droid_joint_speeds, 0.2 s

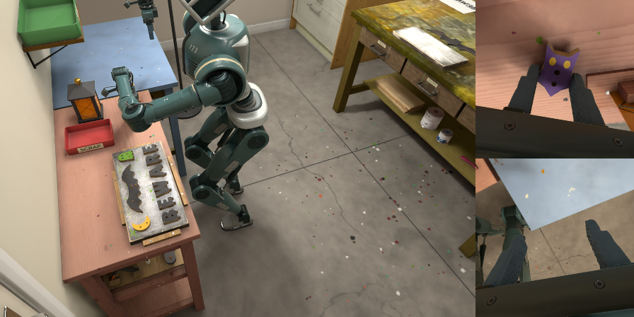R joints 19 127 -18 128 -59 73 -158, 285 -389 227, 0 0 -100, -1 -100 0, 70. L joints 74 6 -89 87 -106 88 -111, 416 -52 25, 0 0 -100, -20 -98 0, 36. Torso joints 320. Base. Camera 190 1178 1027, -14 -65 -74, -98 20 1

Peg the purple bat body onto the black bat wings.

[-0.01, 0.00, 0.01, 0.00, 0.00, 0.00, 0.01, 0.36, 0.14, 0.40, 0.13, 0.44, 0.17, 0.17, 0.14, 1.00, 0.000, 0.000, 0.000, 0.00]
